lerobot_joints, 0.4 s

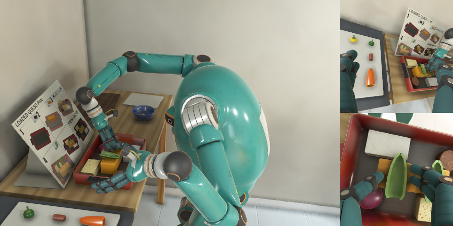R joints 115 20 -90 71 -53 86 145, 388 90 76, -46 -1 -89, -23 97 11, 45, tips 0 -31 145, 12 30 146, -12 31 147. L joints -10 38 84 129 -69 86 -87, 271 476 254, 86 -35 -37, -19 -89 41, 126, tips 0 75 145, 12 -74 147, -12 -74 147. Torso joints 432. Base. Camera 2 1232 824, 12 -89 -45, -99 -16 3
{"right_j1.pos": 115.2, "right_j2.pos": 19.8, "right_j3.pos": -89.7, "right_j4.pos": 70.6, "right_j5.pos": -53.4, "right_j6.pos": 86.4, "right_j7.pos": 144.6, "right_grip.pos": 35, "right_thumb_x.pos": 0.0, "right_thumb_y.pos": -31.1, "right_thumb_z.pos": 145.5, "right_index_x.pos": 11.5, "right_index_y.pos": 30.1, "right_index_z.pos": 146.3, "right_middle_x.pos": -11.5, "right_middle_y.pos": 30.9, "right_middle_z.pos": 147.2, "left_j1.pos": -9.5, "left_j2.pos": 38.1, "left_j3.pos": 84.5, "left_j4.pos": 129.3, "left_j5.pos": -69.4, "left_j6.pos": 86.2, "left_j7.pos": -87.4, "left_grip.pos": 100, "left_thumb_x.pos": 0.0, "left_thumb_y.pos": 75.1, "left_thumb_z.pos": 145.5, "left_index_x.pos": 11.5, "left_index_y.pos": -74.1, "left_index_z.pos": 146.5, "left_middle_x.pos": -11.5, "left_middle_y.pos": -74.1, "left_middle_z.pos": 146.5, "t1.pos": 432.3, "forward.pos": 0.0, "left.pos": 0.0, "turn_left.pos": 0.0}

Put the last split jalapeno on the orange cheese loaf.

{"right_j1.pos": 117.6, "right_j2.pos": 20.9, "right_j3.pos": -88.3, "right_j4.pos": 71.1, "right_j5.pos": -51.7, "right_j6.pos": 88.5, "right_j7.pos": 145.5, "right_grip.pos": 36, "right_thumb_x.pos": 0.0, "right_thumb_y.pos": -31.0, "right_thumb_z.pos": 145.4, "right_index_x.pos": 11.5, "right_index_y.pos": 29.9, "right_index_z.pos": 146.2, "right_middle_x.pos": -11.5, "right_middle_y.pos": 31.1, "right_middle_z.pos": 147.1, "left_j1.pos": -9.5, "left_j2.pos": 38.1, "left_j3.pos": 84.5, "left_j4.pos": 129.3, "left_j5.pos": -69.4, "left_j6.pos": 86.2, "left_j7.pos": -87.4, "left_grip.pos": 100, "left_thumb_x.pos": 0.0, "left_thumb_y.pos": 75.2, "left_thumb_z.pos": 145.4, "left_index_x.pos": 11.5, "left_index_y.pos": -74.1, "left_index_z.pos": 146.5, "left_middle_x.pos": -11.5, "left_middle_y.pos": -74.1, "left_middle_z.pos": 146.5, "t1.pos": 432.3, "forward.pos": -0.1, "left.pos": 0.0, "turn_left.pos": 0.0}
